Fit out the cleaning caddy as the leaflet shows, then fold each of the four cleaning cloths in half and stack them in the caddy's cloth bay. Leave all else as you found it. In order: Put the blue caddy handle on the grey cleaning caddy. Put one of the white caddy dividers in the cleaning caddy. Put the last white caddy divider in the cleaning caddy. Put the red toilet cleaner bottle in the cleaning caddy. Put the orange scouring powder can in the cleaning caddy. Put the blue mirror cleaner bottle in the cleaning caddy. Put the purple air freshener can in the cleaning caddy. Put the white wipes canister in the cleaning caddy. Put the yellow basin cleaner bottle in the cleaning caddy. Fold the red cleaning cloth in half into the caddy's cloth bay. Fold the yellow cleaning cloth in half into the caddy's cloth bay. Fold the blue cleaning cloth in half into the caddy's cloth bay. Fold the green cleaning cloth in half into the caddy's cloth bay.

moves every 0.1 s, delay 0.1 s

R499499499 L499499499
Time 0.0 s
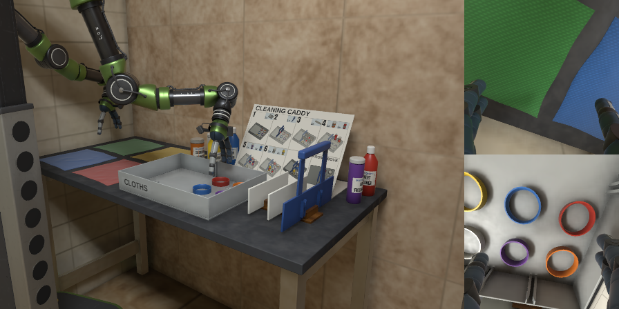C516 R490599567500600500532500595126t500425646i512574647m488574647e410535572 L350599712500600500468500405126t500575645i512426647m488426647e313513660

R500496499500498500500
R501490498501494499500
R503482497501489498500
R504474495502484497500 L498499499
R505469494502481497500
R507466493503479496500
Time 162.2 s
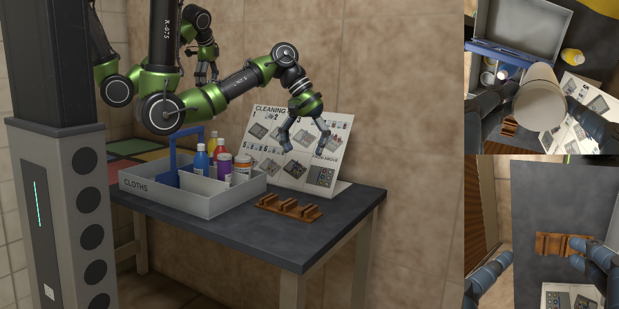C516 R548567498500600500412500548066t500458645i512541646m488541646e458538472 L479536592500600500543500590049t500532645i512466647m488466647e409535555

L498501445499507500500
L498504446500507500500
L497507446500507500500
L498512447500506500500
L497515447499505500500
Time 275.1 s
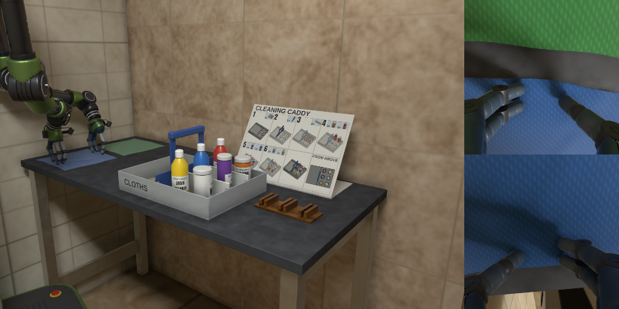C516 R312620650500600500578500438041t500470646i512528647m488528646e339533559 L343620691499600500578500438040t500529646i512472647m488471647e279534638

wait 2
R500501499 L500500499
R500502499 L500501499
R500502499 L500502499
R500502499 L500502499
R500503499 L500502499
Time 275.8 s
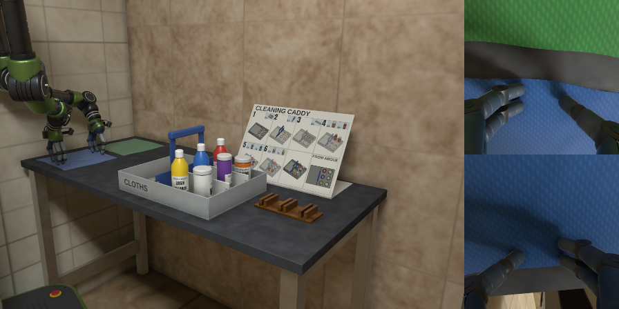C516 R312620650500600500578500438041t500470646i512528647m488528646e339533559 L343620691499600500578500438040t500529646i512472647m488471647e279534638

L500503499
R500502499
Rm500500501 L499502499
hold
hold
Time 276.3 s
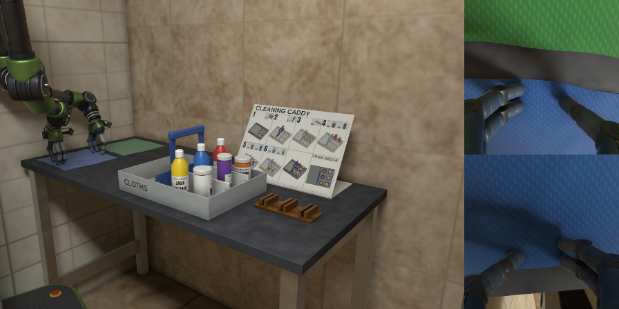C516 R312620650500600500578500437041t500470646i512528646m488528646e339533560 L343621691499600500579501438040t500529645i512472646m488471646e279534638

Rt500504500i500496500m500496500 Lt500496500i500504500m500504500
Rt500512500i500488500m500488500 L500501499t500488500i500512500m500512500
R500501499t500512500
Rt500505498i500496499m500496499 L500502499t500495500i500502500m500505500
Rt500515494i500487496m500485496 Lt500490496i500512497m500508497
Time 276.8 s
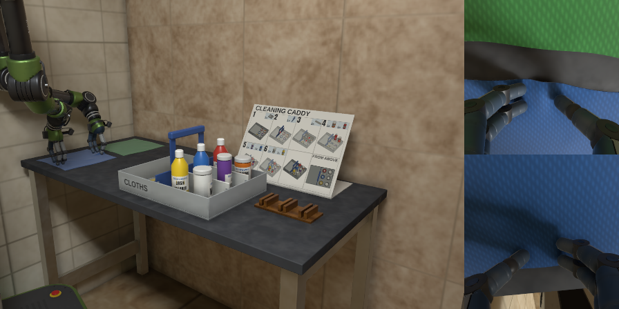C516 R312620649500600499578499438025t500480646i512521647m488525647e339533560 L343620691499600501579501438025t500520646i512474647m488480647e279534638

Rt500523489i500481493m500476492 L500502499t500480491i500521493m500515494
Rt500525488i500479492m500476491 Lt500474487i500527491m500520492
Rt500516492m500484494 Lt500481490
R499501498t500509497i500490497m500491497 Lt500491496i500510497m500509497
Rt500504500i500494499m500494499 L499500498t500496499i500505500m500506499
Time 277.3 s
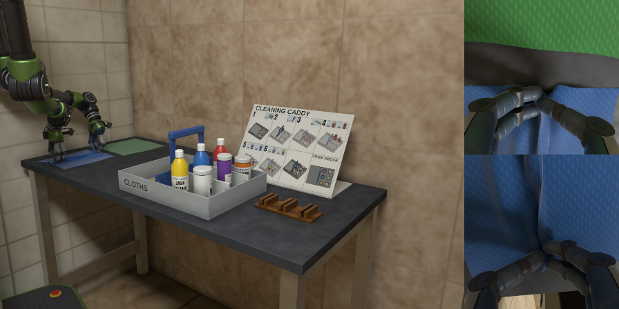C516 R312621650500600500578500438000t500495639i512510643m488510643e339533560 L343621691499600500578501438000t500504639i512492642m488491642e279534639

Rt500501501i500496500m500496500 L499501499t500499501i500502501m500503500
Rt500499501i500497500m500497500 L499502499t500501502i500500501m500501501
Rt500498502i500499500m500499500 L500502499t500502502i500498501m500499501
R500503498t500497503i500500501m500500501 L500503499t500504503i500497502m500498502
Rt500497502i500502501m500502501 Lt500504503i500496502m500497502
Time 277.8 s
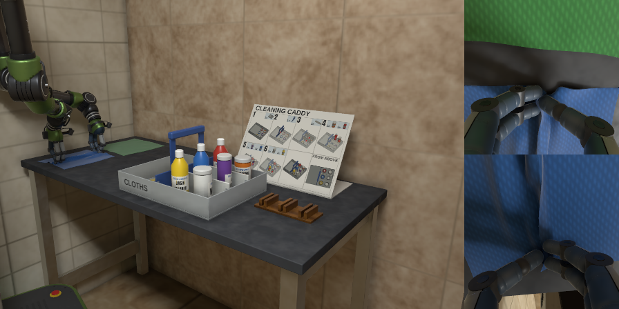C516 R312621650500600500578500438001t500492642i512510645m488510644e339533560 L343621691500600500578500438000t500506641i512492643m488492644e279534639

Rt500498501 Lt500505503
Rt500499501m500502501 Li500496502
Rt500499501m500502501 Lm500496502
Rt500499501i500503501m500503501 Lt500506503i500495502
Rt500498501i500503502
hold
Rt500501500i500500501m500500501 L500503499t500503502i500498502m500498502
Rt500505498i500497499m500497499 L500502499t500499500i500501500m500501500
R500502498t500510496i500494498m500493498 Lt500495498i500504499m500505499
R500501498i500493498 L500501499i500505499
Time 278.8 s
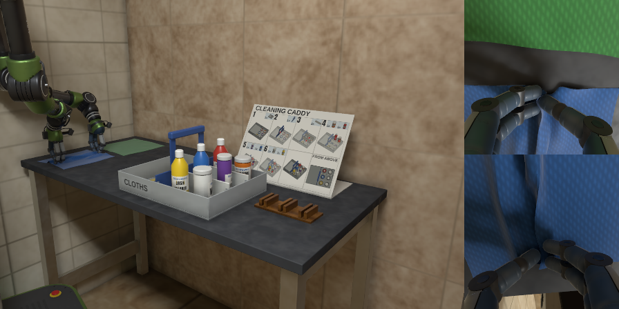C516 R312621650500600500578500438003t500491644i512510645m488510645e339533560 L343621691500600500578500438000t500506642i512492644m488492644e279534639

Ri500494498 Lt500495498
R500502498t500507497m500493498
Ri500496499 Lt500494498m500505499
L500502499m500505498
Rt500507497 Li500505498m500506498
R500501498m500492498 L500501499i500506498
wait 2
R500502498t500508497m500492497
Ri500497499
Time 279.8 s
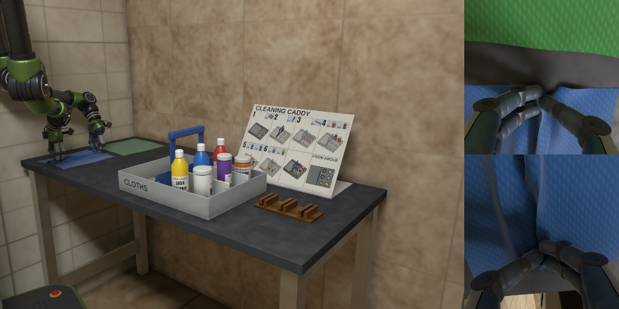C516 R312620650500600500578500438000t500494643i512505644m488510646e339533560 L343621691499600500578500438000t500505643i512492645m488492645e279534639

Lt500493497
Rm500492497
Ri500496499
R500500498500499500500 L500499499
R500497498 L500496499
R500493498 L500492499501500499500
R500489498t500508497i500496498 L499488499
R500486499m500492497 L499485499
R499485498m500492497 L499485499500500500500
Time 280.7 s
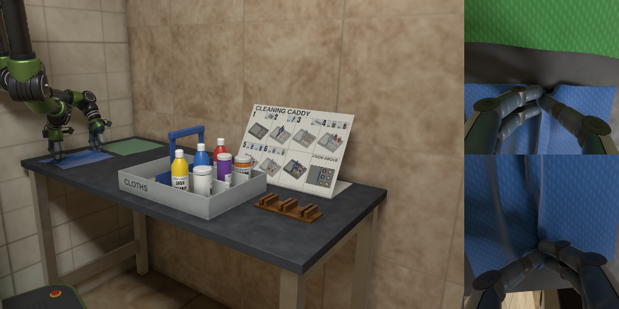C516 R312618650500600500579500438000t500495643i512505645m488509646e339533558 L343618691500600501578500438000t500505643i512492645m488492645e278534637

R499485499m500491497 L500485499
R499486499i500495498 L500485499
R500488499 L500487499
R500491499t500508496 L500490499
R500494498 L500494499
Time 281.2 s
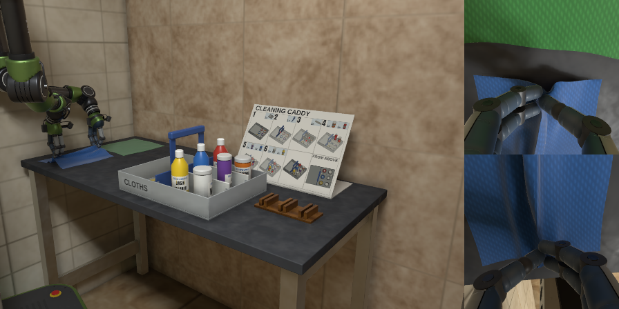C516 R312613650500600500579500438000t500495643i512505644m488509646e339533556 L343613691500600500578500438000t500505643i512492645m488492645e277534636

hold
hold
hold
R499503500 L500502499
R499505500500500499500 L500504499
R499509500 L500508499
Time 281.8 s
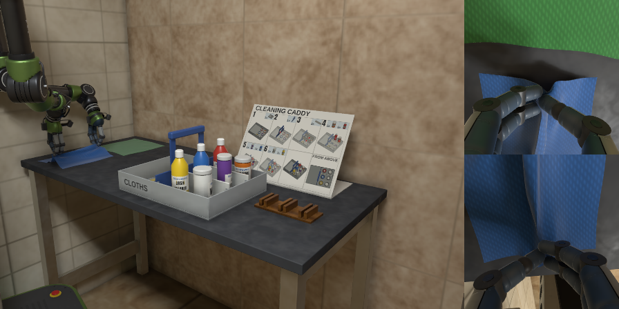C516 R312612649500600500579500438000t500495643i512505644m488509646e340533556 L343612691500600500578500438000t500505643i512492645m488492645e277534636

R500512500500500498500 L499510499
R500515500 L499512499
R500515500499500499500 L499513499
R500512500499500499500 L500511499
R500509500 L500509499
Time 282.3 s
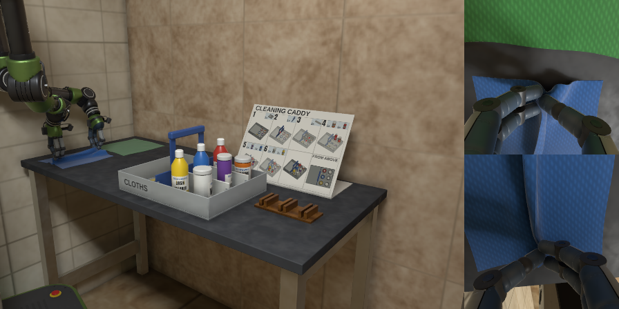C516 R312617650502600499579498438000t500495643i512505644m488509646e339533559 L343616691500600500578500438000t500505643i512492645m488492645e278534637

L500505499
hold
Lm500506498
hold
R500502498
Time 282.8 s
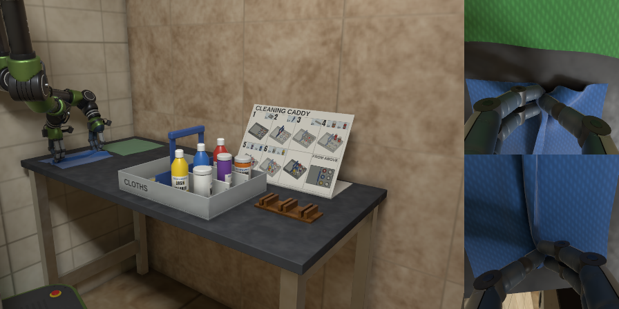C516 R312619651502600499579498438000t500495643i512504644m488509646e339533560 L343619691500600500578500438000t500505643i512493645m488493645e278534638

hold
R500499499
hold
hold
hold
R500499499
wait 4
Rt500505497i500498499m500493497
Rt500495500i500506501m500502499
Rt500484502i500515502m500511500
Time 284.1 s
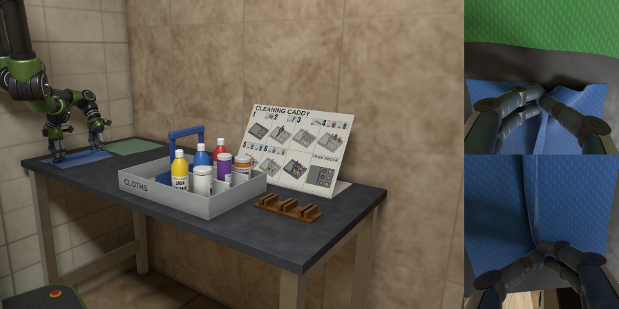C516 R312618651502600499579497438000t500495643i512505644m488509646e339533560 L343619691500600500578500438000t500505643i512493645m488493645e278534638

Rt500481503i500518502m500515501
R499500499
hold
hold
Rm500501500
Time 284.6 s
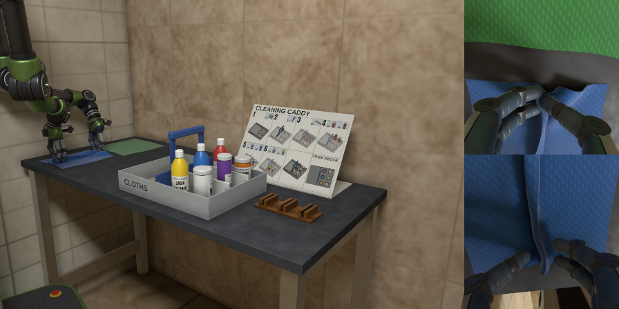C516 R312618651502600499579497438029t500476646i512523646m488523647e339533560 L343619691500600500578500438000t500505643i512493645m488493645e278534638

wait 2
R501502498t500505500i500496500m500495500
R501505498501501501500
R501506498501501502500t500506500i500496500m500495500
R501504498t500506500i500496500m500495500
R501502498501500501500t500506500i500496500m500495500
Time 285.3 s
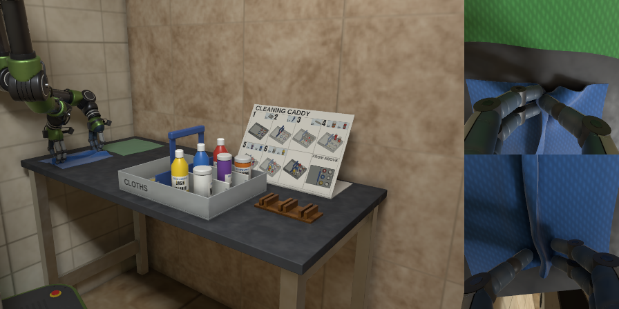C516 R312620650501600499578499438020t500481646i512519646m488518647e339533560 L343619691500600500578500438000t500505643i512493645m488493645e278534638

Rt500506500i500496500m500495500
R500500499t500506500i500496500m500495500
Rt500506500i500496500m500495500
Rt500506500i500496500m500495500
Rt500506500i500496501m500494500
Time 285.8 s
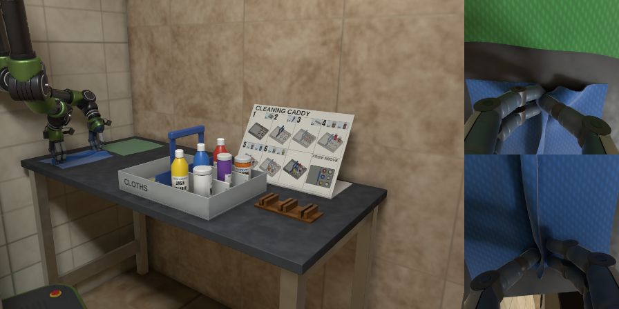C516 R313620650500600500578500438005t500491646i512513646m488512647e339533560 L343619691500600500578500438000t500505643i512493645m488493645e278534638

Rt500506499i500495500m500494499
Rt500507499i500495500m500493499
Rt500503499i500493499m500498499
Ri500493499
Ri500495499
Rt500509496i500494497m500492497
Rt500513494i500490496m500488496
Rt500517492i500488494m500486494
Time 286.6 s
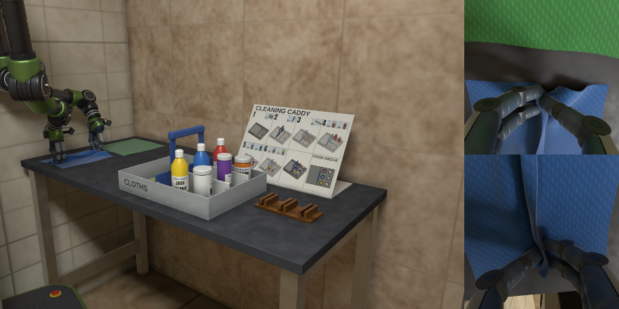C516 R313620650500600500578500438001t500493646i512511648m488511648e339533560 L343619691500600500578500438000t500505643i512493645m488493645e279534638

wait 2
Rm500487495
R499499499 L499499499
R499493499 L499494499
R499486499 L499488499
R499475500 L500479499
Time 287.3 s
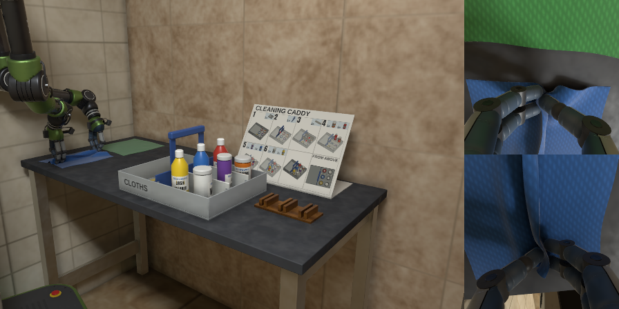C516 R313619650500600500578500438000t500494646i512511647m488511647e339533560 L343618691500600500578500438000t500505643i512493645m488493645e278534637

R499467499500500501500 L500473499499500500500
R499462499 L500468498
R499462499 L501466498
R499463500 L501464498
R499463501 L502464498
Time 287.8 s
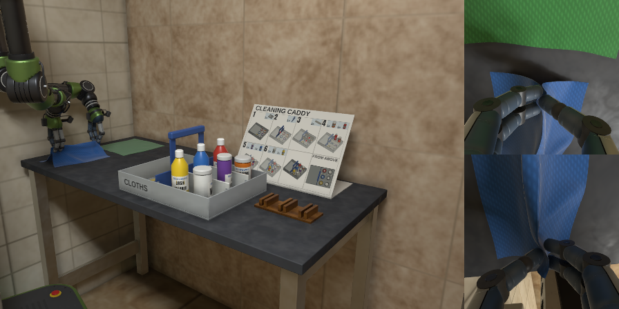C516 R312606650499600500578501438000t500494646i512511647m488511647e340533556 L343606690500600500578500438000t500505643i512493645m488493645e277534635

R499464500 L502464497
R501464498 L504465496
R505466496 L507465494
R508467493 L510467492
R510471492 L512471491
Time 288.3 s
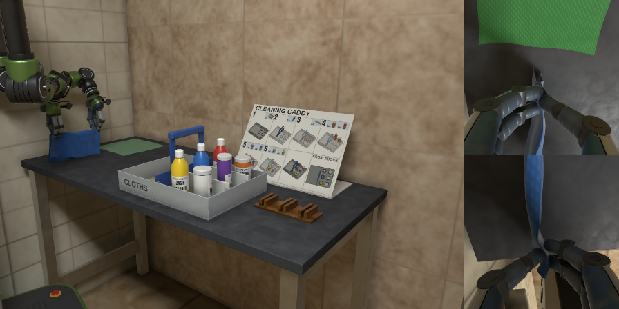C516 R313591650500600500578500438000t500494646i512511647m488511647e340533554 L345592689500600500578500438000t500505643i512493645m488493645e276534634

R510476492 L511476492
R509482494 L509481493
R507487495 L506486495
hold
hold
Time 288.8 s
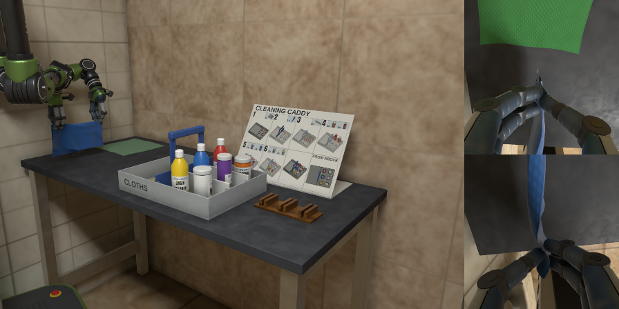C516 R317582648499600500578500438000t500495646i512511647m488510647e341534551 L349583687500600500578500438000t500505643i512493645m488493645e276534635

R500499498
L500499499
hold
hold
hold
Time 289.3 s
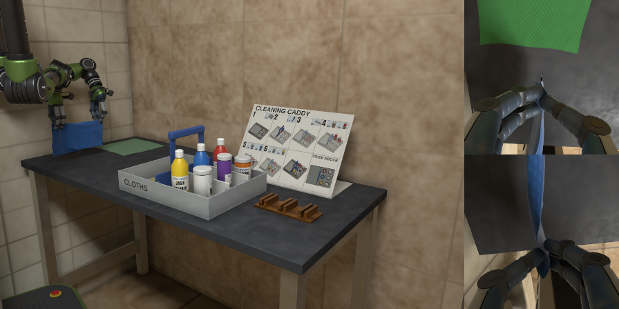C516 R317582648500600500578500438000t500495646i512511647m488510647e341534551 L349583687500600499578500438000t500505643i512493645m488493645e277534635

hold
hold
hold
hold
hold
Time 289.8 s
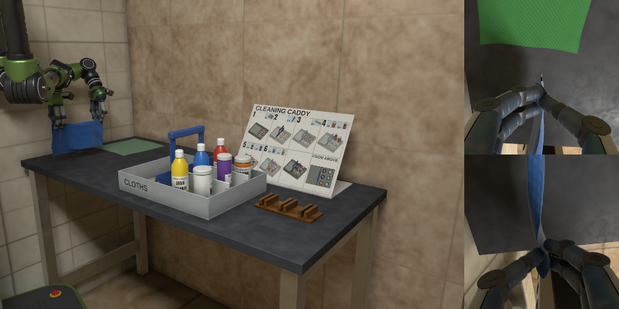C516 R317582648500600500578500438000t500495646i512511647m488510647e341534551 L349583687500600499578500438000t500505643i512493645m488493645e277534635

hold
B505495498
B514485494
B524473490
B532463486
B538456484
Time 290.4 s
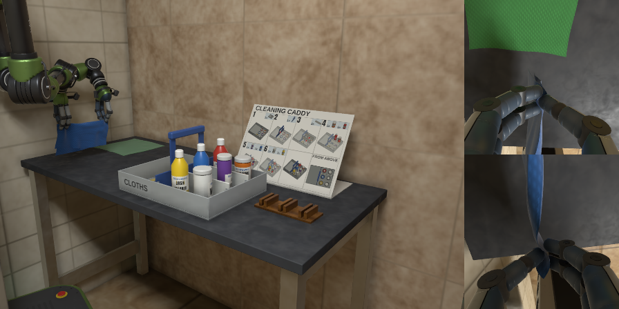C516 R330582644500600500577500436000t500495646i512511647m488510647e352534547 L362582683501600499577499436000t500505643i512493645m488493645e290534633

B541453482
B539455483
B534460485
R494499501 B527469488
B518480492
